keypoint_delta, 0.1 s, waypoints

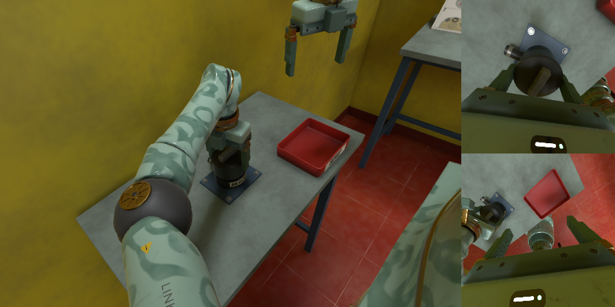R 159 268 519, 0 100 -1, 94 0 34, 110. L -42 475 447, 0 100 -1, 87 0 -48, 84. Camera 551, -6 71 70, 100 8 0

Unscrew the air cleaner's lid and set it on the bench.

R499500500503501498502500501 L501470499497501526499499479
